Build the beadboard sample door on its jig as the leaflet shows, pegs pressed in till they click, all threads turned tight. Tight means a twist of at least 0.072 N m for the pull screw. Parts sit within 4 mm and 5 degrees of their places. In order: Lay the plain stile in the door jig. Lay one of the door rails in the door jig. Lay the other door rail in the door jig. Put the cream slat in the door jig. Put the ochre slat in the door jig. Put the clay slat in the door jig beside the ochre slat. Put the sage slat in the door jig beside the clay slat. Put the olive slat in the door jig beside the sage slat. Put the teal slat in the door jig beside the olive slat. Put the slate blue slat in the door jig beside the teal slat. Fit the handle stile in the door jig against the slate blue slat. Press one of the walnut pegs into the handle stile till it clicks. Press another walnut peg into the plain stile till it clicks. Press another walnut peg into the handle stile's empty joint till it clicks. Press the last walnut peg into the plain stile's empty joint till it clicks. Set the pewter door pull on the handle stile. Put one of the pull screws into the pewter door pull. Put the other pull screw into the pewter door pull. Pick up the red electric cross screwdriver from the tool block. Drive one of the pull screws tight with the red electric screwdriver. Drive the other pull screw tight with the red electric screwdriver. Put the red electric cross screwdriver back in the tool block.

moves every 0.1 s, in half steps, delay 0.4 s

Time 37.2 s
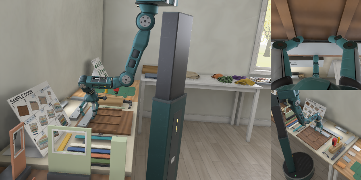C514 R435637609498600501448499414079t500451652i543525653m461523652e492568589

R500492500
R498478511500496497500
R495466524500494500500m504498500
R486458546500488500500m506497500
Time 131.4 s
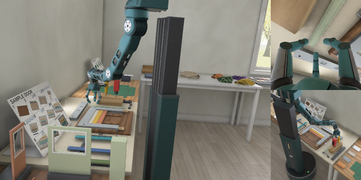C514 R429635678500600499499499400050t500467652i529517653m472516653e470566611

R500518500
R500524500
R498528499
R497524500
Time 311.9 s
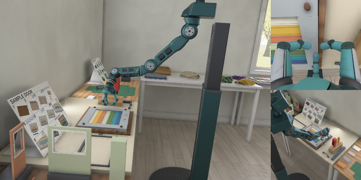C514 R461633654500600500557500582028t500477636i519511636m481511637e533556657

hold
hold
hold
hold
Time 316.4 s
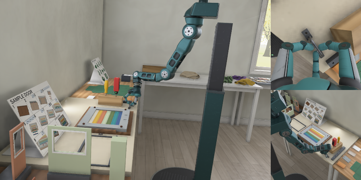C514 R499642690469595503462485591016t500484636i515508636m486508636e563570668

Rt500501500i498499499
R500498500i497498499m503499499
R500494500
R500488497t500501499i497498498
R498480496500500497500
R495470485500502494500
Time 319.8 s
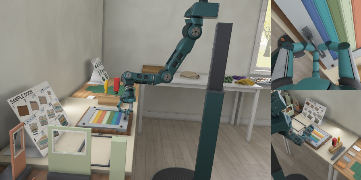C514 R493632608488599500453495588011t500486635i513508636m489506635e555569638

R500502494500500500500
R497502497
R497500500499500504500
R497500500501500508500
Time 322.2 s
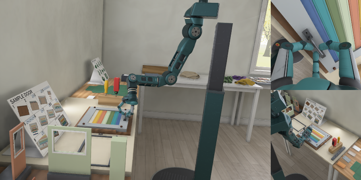C514 R493635607476597499455490589017t500484637i515509637m485508637e563573639

hold
Ri497498498m501499499
R502500501496500502500
R502500501493500505500
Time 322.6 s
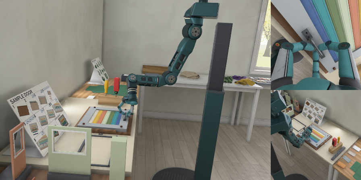C514 R493635607476597499455490589013t500485636i514508636m488507635e563573639

R502502501495500503500
R502502501t500502499m502499499
R500502500
hold
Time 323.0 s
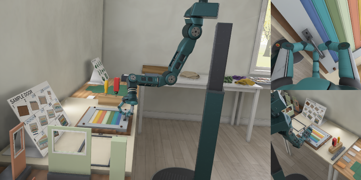C514 R493635607475597497455491589013t500486636i514508636m488507635e563573639

hold
hold
Rt500500499
Rt500498500i500500499m498501500
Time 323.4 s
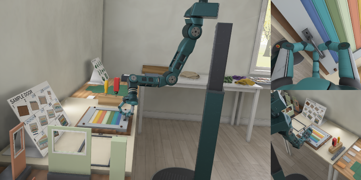C514 R493635607474596496455492589012t500486636i514508636m488507635e564573640

Rt500495501i503502500m495503501
Rt500494501i504502500m494503501
Rt500494501i504502501m495503502
Rt500497501m497501501
Rt500499500i501500500
hold
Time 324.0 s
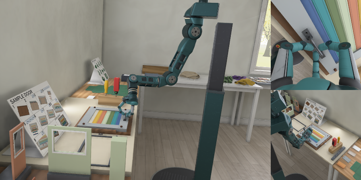C514 R493635607474596496455492589017t500483636i515509636m486508635e564573640

hold
Rt500501500
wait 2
R500496500
R499490502
R500482506500502494500
R501474511499506489500
R500466527500516482500
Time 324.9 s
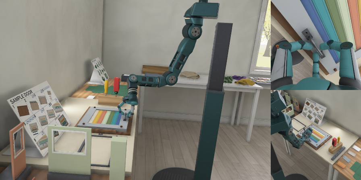C514 R493635607474596496455492589024t500480637i518510636m482510637e564573640

R501464544501526474500t500502500i498499500m502499500
R504466556502532470500t500502499i497498499m503498498
R504470559501534472500t500502500i499499500m502499500
R505480549500530482500t500502499i497498499m504498498
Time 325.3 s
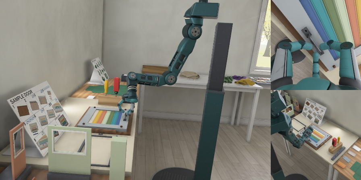C514 R493631608479598496457494590024t500480637i518510636m482510637e563573640

R504488535502522491500t500505497i494496496m507496496
R504496517t500500501i500500501m500500501
R502498504t500499501
R500500500500500500500
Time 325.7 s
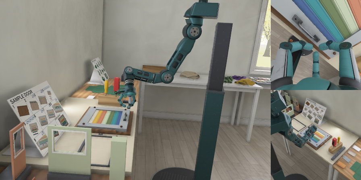C514 R495624620497600499478501598019t500482636i516509636m484509636e558571643

Rm498501501
B501500500
B508500496
B521500489
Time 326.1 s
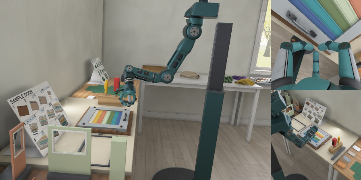C514 R495623623500600500485500599017t500483636i514508636m486508636e559571645

B536499477
B548498465
R489506506 B557497460
B562497460
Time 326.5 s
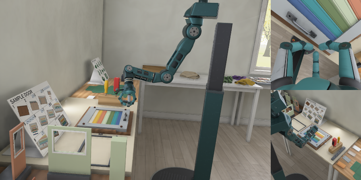C514 R494623623499600500484500599018t500483636i515509637m485509637e558571645

B561496461
B556496465
B546497472
B534497481
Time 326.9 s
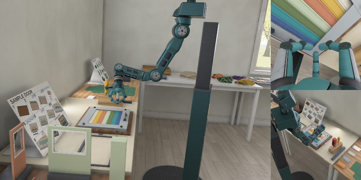C514 R473623638500600500492500600018t500483636i515509637m485509637e541571654

B519498489
R507496495
hold
hold
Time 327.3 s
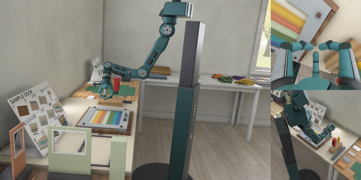C514 R452624658500600500500500600019t500483636i515509637m485509637e520571668

hold
R496502502
hold
hold
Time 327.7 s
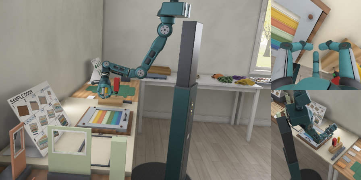C514 R450623660500600500502500600019t500483636i515509637m485509637e516571671

hold
hold
R492500509500504500500 B500500500
R477502523500508497500
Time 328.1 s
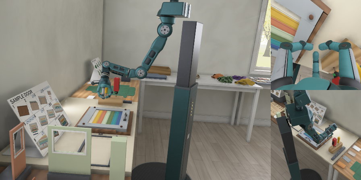C514 R450623660500600500502500600019t500483636i515509637m485509637e516571671

R457504540501516496500
R443504553501522496500
R427504569501530496500
R418504582501534496500
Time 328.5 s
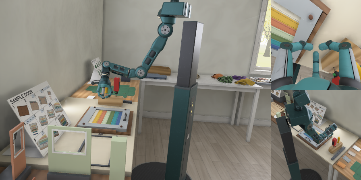C514 R449623661500600500504500600019t500483636i515509637m485509637e516571671

R418502590504538498500
R426502597504540501500
R443502604505542504500
R463502612505544507500
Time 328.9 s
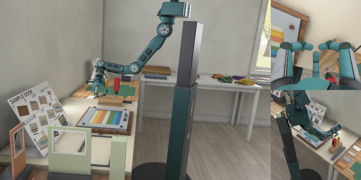C514 R437624673504600500521499598019t500483636i515509637m485509637e505565676

R496506611503544505500
R521512609500542506500
R550522594499540504500
R566530579499536504500
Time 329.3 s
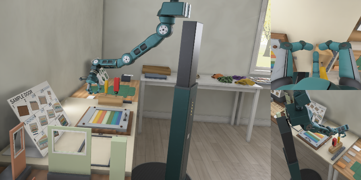C514 R423624694504600501548497588019t500483636i515509637m485509637e490550687

R572538555499530502500
R563540531500524500500
R545536510500518500500
R525530498500510500500
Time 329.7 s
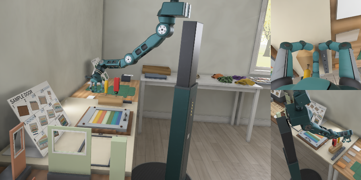C514 R429628715501600501572499569019t500483636i515509637m485509637e495551696

R511520494500504500500
R504512493
R500504494
hold
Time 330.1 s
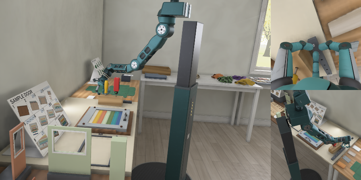C514 R440635721500600500582500557019t500483636i515509637m485509637e508561696

hold
hold
R498504499
R498510496
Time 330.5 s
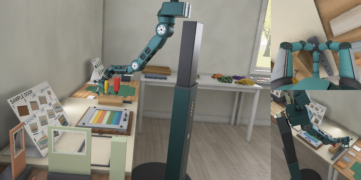C514 R441637720500600500583500556019t500483636i515509637m485509637e509562695

R498514493
R498518493
R498518496
R498516499
R498512499
